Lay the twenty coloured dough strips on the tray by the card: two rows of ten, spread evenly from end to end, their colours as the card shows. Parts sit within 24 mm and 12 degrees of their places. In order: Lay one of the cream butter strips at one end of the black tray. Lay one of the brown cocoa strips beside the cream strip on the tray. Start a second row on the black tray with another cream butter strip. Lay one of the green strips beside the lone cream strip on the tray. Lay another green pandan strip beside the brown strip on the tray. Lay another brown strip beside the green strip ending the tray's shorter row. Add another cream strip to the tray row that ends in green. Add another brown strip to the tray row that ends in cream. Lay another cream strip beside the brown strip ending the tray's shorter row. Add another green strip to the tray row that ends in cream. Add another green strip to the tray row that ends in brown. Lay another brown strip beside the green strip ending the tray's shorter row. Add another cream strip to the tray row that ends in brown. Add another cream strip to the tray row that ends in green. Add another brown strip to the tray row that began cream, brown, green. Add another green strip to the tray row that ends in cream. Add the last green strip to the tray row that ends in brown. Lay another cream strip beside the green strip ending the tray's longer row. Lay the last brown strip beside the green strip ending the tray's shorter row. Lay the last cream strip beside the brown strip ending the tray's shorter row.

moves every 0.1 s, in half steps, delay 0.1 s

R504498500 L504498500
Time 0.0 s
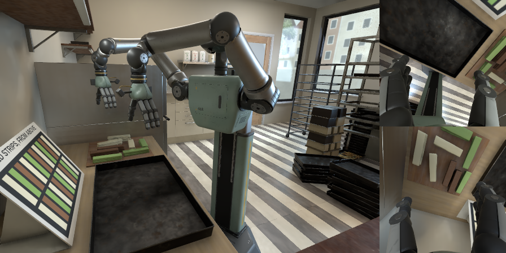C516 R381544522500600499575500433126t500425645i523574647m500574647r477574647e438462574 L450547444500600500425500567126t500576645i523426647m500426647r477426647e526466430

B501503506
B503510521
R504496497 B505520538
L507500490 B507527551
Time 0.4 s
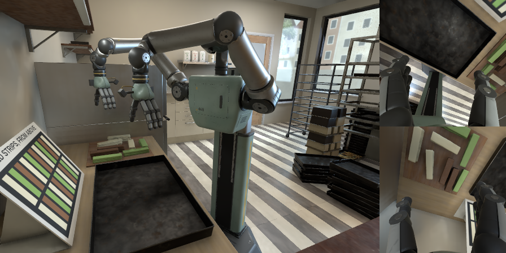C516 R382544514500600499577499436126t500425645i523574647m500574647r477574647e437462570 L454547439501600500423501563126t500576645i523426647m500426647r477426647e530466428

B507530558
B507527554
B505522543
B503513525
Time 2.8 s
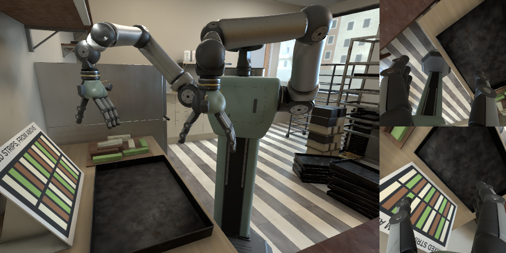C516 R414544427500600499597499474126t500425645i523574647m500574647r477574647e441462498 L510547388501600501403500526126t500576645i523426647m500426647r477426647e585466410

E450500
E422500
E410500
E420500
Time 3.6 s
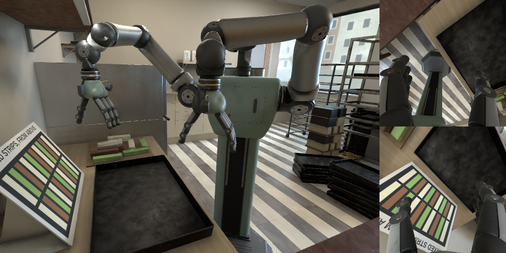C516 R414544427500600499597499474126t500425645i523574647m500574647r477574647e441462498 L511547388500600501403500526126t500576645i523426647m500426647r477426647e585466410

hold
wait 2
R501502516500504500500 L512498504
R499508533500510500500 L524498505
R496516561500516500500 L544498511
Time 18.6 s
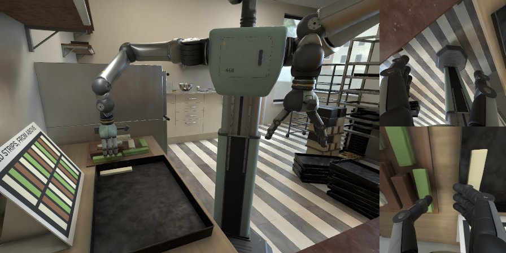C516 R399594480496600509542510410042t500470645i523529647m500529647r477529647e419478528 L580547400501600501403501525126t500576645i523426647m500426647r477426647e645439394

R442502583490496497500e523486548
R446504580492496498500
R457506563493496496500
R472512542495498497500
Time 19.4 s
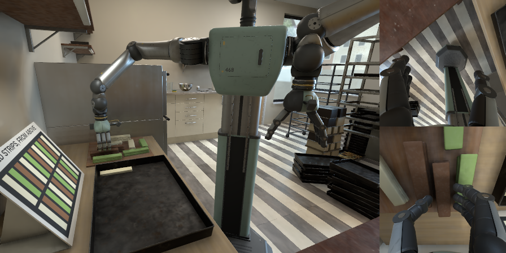C516 R384598501500600500545500411042t500470645i523529647m500529647r477529647e425475539 L580547399501600501403501525126t500576645i523426647m500426647r477426647e645439394

hold
R502504496500502500500
R503510490
R502510492498502499500
R501506498
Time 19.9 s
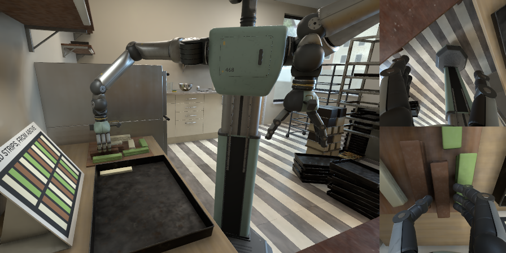C516 R384599500500600500545500410042t500470645i523529647m500529647r477529647e424475538 L580547399501600501403501525126t500576645i523426647m500426647r477426647e645439394

R502502505
R499500511
R497500514
R496500512
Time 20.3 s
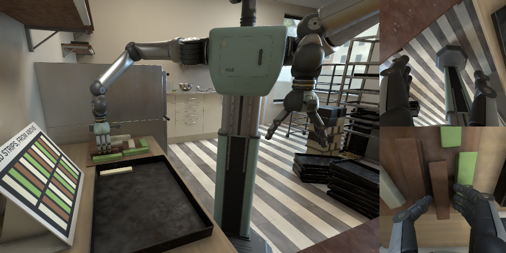C516 R384600501501600500544499410042t500470645i523529647m500529647r477529647e424475538 L580547399501600501403501525126t500576645i523426647m500426647r477426647e645439394

R499502506t500499500
R502504501
R506506496
R507508495
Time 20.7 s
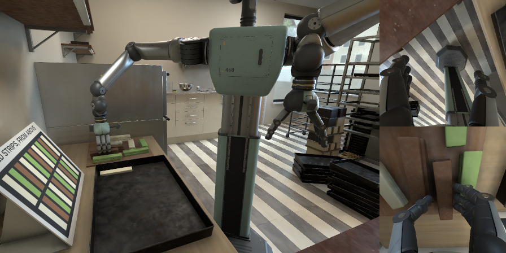C516 R383601502500600500544499410041t500470645i523529647m500529647r477529647e424476537 L580547399501600501403501525126t500576645i523426647m500426647r477426647e645439394

R504506496
hold
hold
R502498501501500503500t500502500i500498500m500498500r500498500
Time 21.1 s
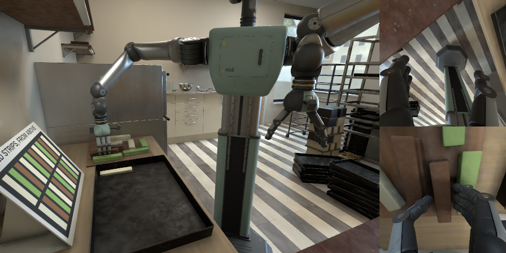C516 R384603501501600500544499410042t500469645i523529647m500529647r477529647e423476536 L580547399501600501403501525126t500576645i523426647m500426647r477426647e645439394

Rt500505500i500495500m500495500r500495500
hold
Rt500505500i500495500m500495500r500495500
Rt500505500i500495500m500495500r500495500
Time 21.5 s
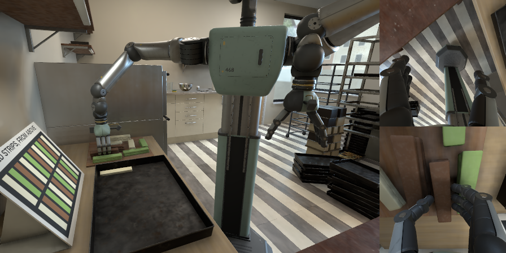C516 R383603501499600500544500410033t500473645i523524647m500525647r477525647e423476536 L580547399501600501403501525126t500576645i523426647m500426647r477426647e645439394

Rt500505500i500494500m500495500r500495500
Rt500501500i500499500m500499500r500499500
Rt500504499i500498499m500499499r500499499
Rt500505498m500499499r500499499
Rt500506498i500497499m500497499r500497499
hold
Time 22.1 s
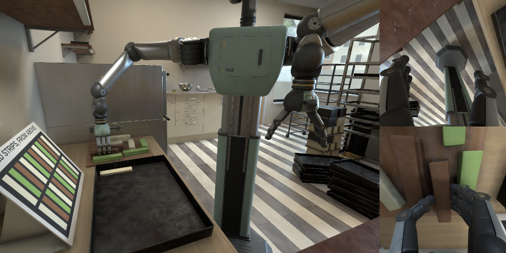C516 R383603501499600500544500410030t500475645i523522647m500523646r477523647e423476536 L580547399501600501403501525126t500576645i523426647m500426647r477426647e645439394

R504494502
R506484496
R511474488502500501500
R528472463505500503500
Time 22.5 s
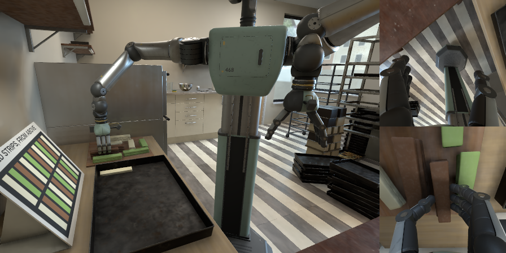C516 R384601500499600500544501410028t500476644i523522647m500522646r477522646e423476537 L580547399501600501403501525126t500576645i523426647m500426647r477426647e645439394

R545476438507502504500e493506487
R556484421507502504500e487514473
R559490418507502504500
R561494414509502505500
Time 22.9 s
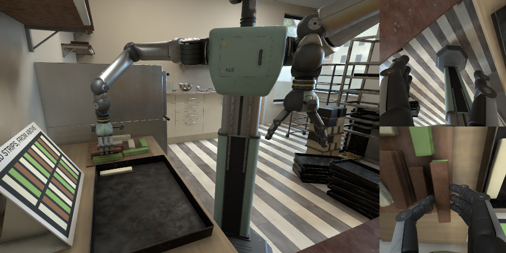C516 R394597486497600505543506410028t500476644i523522647m500522646r477522646e422476535 L580547399501600501403501525126t500576645i523426647m500426647r477426647e645439394

R560498416510502503500
R559500418508502502500
R559502418507502504500
R560506416509502505500
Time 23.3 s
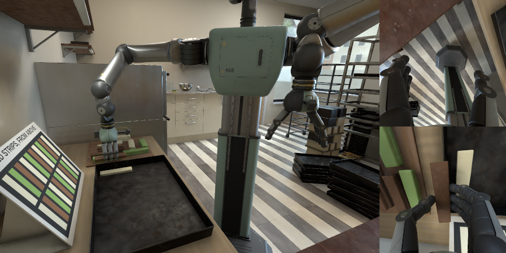C516 R406597468494599512541513410028t500477644i523522647m500522646r477522646e417480521 L580547399501600501403501525126t500576645i523426647m500426647r477426647e645439394

R558512422509502505500
R550522433507502504500
R536532451505502503500e500520412
R522530475504500502500
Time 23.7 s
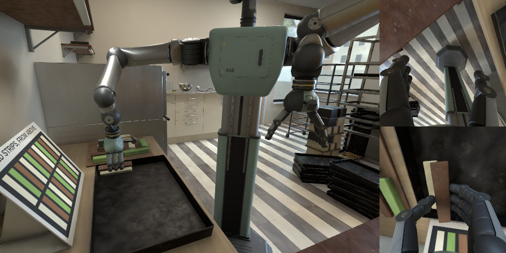C516 R418601452492598518539520410028t500477644i523522647m500522646r477522646e414486500 L580547399501600501403501525126t500576645i523426647m500426647r477426647e645439394

R506520492
R503512504
hold
hold
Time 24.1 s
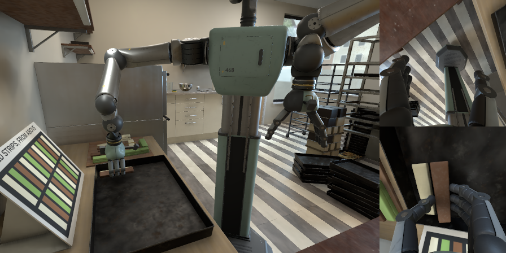C516 R419606449491598519539521410028t500477644i523522647m500522646r477522646e414488492 L580547399501600501403501526126t500576645i523426647m500426647r477426647e644438394

hold
R503508499500502500500t500502500
R502518501t500501500i500499500m500499500r500499500
R501516503t500499500i500501500m500501500r500501500
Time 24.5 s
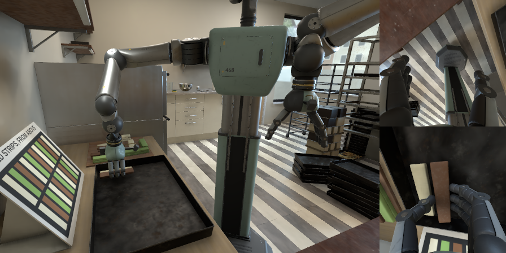C516 R419607449492598519539521410028t500476645i523522647m500522646r477522646e414489491 L580547399501600501403501525126t500576645i523426647m500426647r477426647e644438394

R501506503
R504498500t500499500i500502500m500502500r500502500
R505490498t500499500
R503476499t500497500i500503500m500503500r500503500
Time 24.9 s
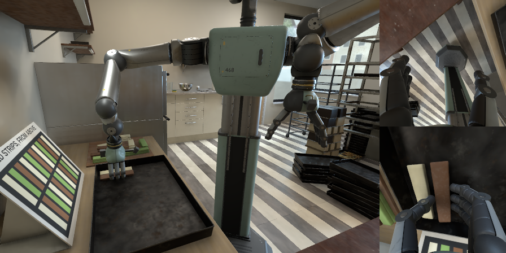C516 R419609449492598519538521410031t500475645i523523647m500523647r477523647e414490490 L580547399501600501403501525126t500576645i523426647m500426647r477426647e644438394

R498462508t500493500i500507500m500507500r500507500
R491446536498500499500i500507500
R483440565495502497500
R474452590495502497500t500497500
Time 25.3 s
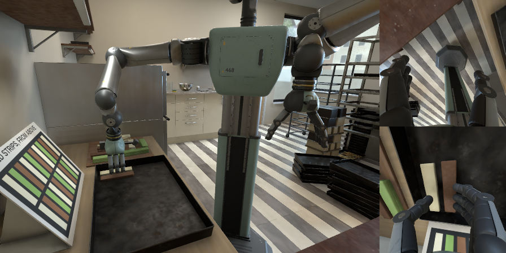C516 R418600454492598518539520410042t500470645i523529647m500529647r477529647e414486497 L580547399501600501403501525126t500576645i523426647m500426647r477426647e644438394

R470470604495500497500m500501500r500501500
R467486604495500497500
R466494606496500498500
R467498604496502498500e535478594
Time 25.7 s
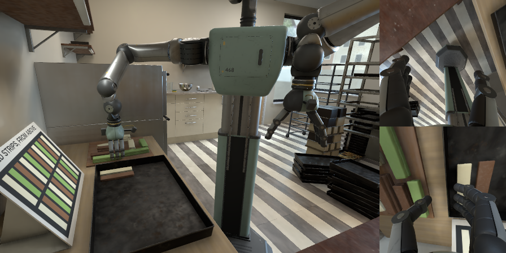C516 R410594476494599514538515409045t500468645i523531647m500530647r477530647e417480522 L580547400501600501403501525126t500576645i523426647m500426647r477426647e644438394

R467498609495502497500e542480591
R467498609494500499500e545478583
R466498611496500500500e543476569
R469496605495500497500e542480559
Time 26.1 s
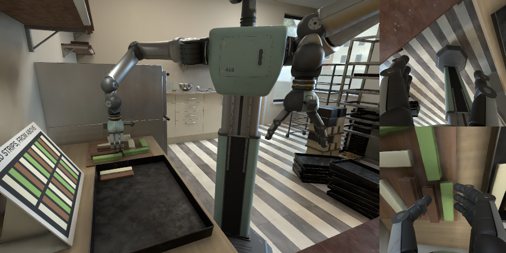C516 R402594502496599510538511408045t500468645i523531647m500530647r477531647e429473545 L580547399501600501403501525126t500576645i523426647m500426647r477426647e645439394

R467496609495502497500
R466498606494502499500
R467500609496500500500
R466498606496500498500e525494526
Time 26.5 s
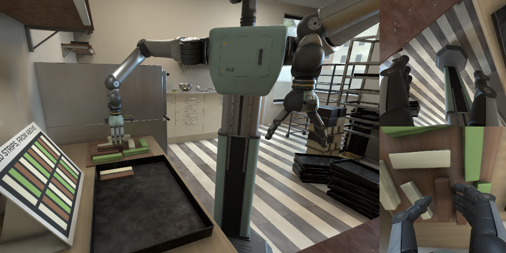C516 R395594523497600506538507408045t500468645i523531647m500530647r477531647e435470554 L580547399501600501403501525126t500576645i523426647m500426647r477426647e644438394

R467498609496500498500
R466498606494500499500
R466500606494502499500
R470504599
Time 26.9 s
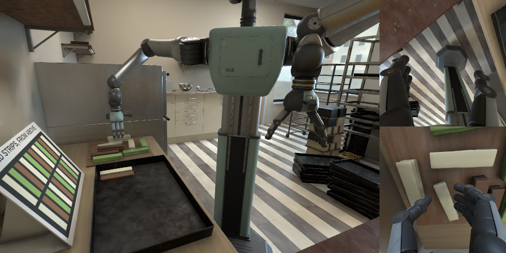C516 R387594546499600502538503407045t500468645i523531647m500530647r477531647e440469558 L580547399501600501403501525126t500576645i523426647m500426647r477426647e645439394

R475506581498500499500
R485510553
R495514524
R500508509499500502500
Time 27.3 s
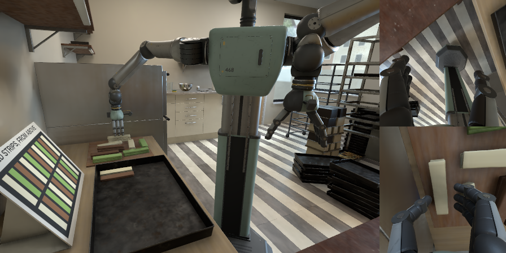C516 R382597561500600501537501407045t500468645i523531647m500530647r477531647e438472557 L580547399501600501403501525126t500576645i523426647m500426647r477426647e645439394

hold
R504498502500500500500
hold
hold
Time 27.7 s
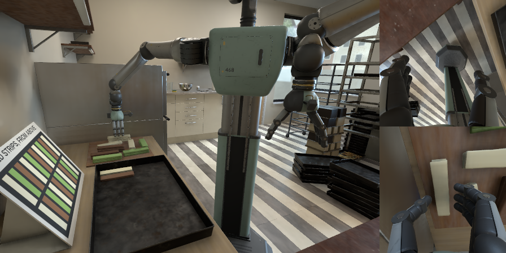C516 R382597561500600500537500407045t500468645i523531647m500530647r477531647e438472557 L580547399501600501403501525126t500576645i523426647m500426647r477426647e645439394

hold
hold
R503512504t500503500i500496500m500497500r500496500
R504522506t500505500i500495500m500495500r500495500
R501522503i500494500r500495500
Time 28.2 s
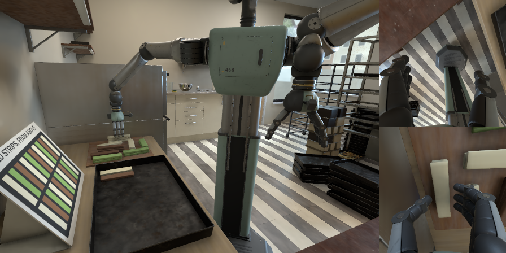C516 R382600562500600500537500407043t500469645i523529647m500530647r477529647e438473557 L580547399501600501403501525126t500576645i523426647m500426647r477426647e645439394

R500516500t500505500i500494500m500495500r500495500
R502508501t500505500i500494500m500495500r500495500
Rt500505500i500494500m500495500r500495500
Rt500502500i500499500m500495500r500495500
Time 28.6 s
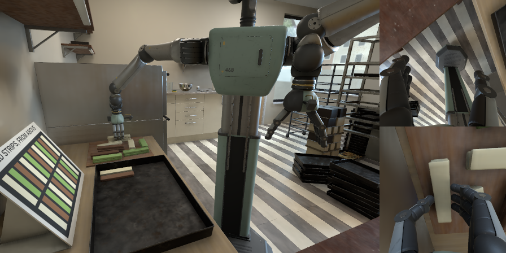C516 R382603562500600500537500407032t500474645i523523647m500524647r477524647e437476556 L580547399501600501403501525126t500576645i523426647m500426647r477426647e645439394

Rt500501500i500499500m500499500r500499500
Rt500505499i500497499m500499499r500498499
Rr500499499
Rt500506498i500496499m500498499r500498499
R502496501
R505484498r500497500
R512470490t500504499
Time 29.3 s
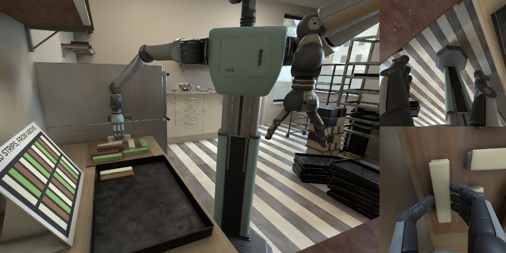C516 R382603562500600500537500407029t500476645i523522647m500522646r477523647e437476556 L580547399501600501403501525126t500576645i523426647m500426647r477426647e645439394

R530464468502500501500r500497499e523464521
R548464441504498502500e527464523
R560472425505498503500e526466520
R566484419505500503500e520478514
